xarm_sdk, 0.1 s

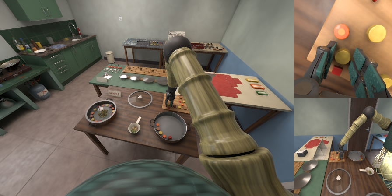R 824 -263 41, -1 0 -100, -4 -100 0, 38. Camera 132 -4 801, 72 -3 -69, -4 -100 0
arm.set_servo_cartesian([824.0, -263.4, 40.6, 179.9, 0.3, -2.2])
arm.set_gripper_position(288)

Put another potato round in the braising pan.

arm.set_servo_cartesian([824.4, -264.2, 40.2, 179.9, 0.3, -2.3])
arm.set_gripper_position(205)
